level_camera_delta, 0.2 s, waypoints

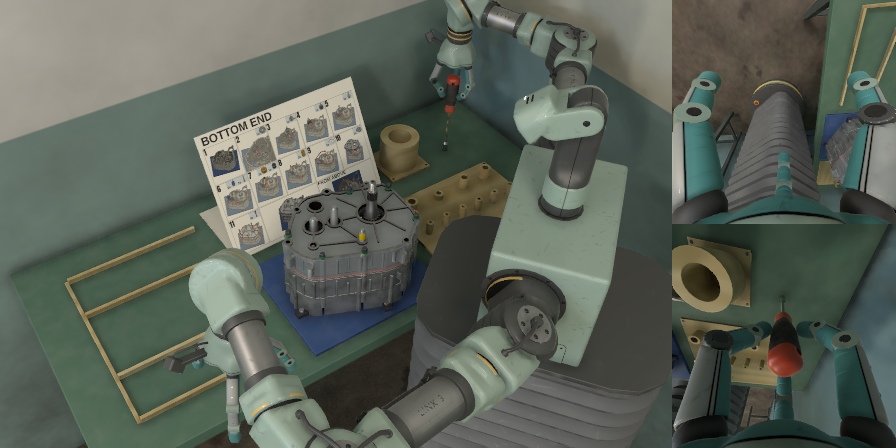R 298 1114 1608, 0 100 1, 97 -1 23, 33, tips 0 -25 147, 22 13 147, -21 12 147. L -139 983 648, 0 100 0, -85 0 52, 142, tips 0 82 146, 71 -41 147, -71 -41 147. Base. Camera 1295, 0 70 71, 100 0 0

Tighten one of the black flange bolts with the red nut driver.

R500501499500500500499i500500500m500500500 L500500500500500500500t500500500i500500500m500500500 B500500500
